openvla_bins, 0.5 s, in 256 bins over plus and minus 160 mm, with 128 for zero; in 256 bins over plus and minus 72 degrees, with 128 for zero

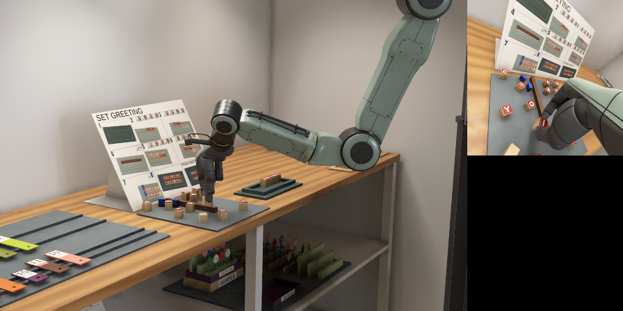R -72 105 1970, -1 98 20, -27 -20 94, 5, tips 19 39 148, 21 74 150, 8 52 82, -13 49 73. Base. Camera 1419, 1 -98 -20

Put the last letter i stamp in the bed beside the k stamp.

162 102 190 128 110 125 0 128 128 128 128 128 128 128 129 125 128 130 125 128 128 128
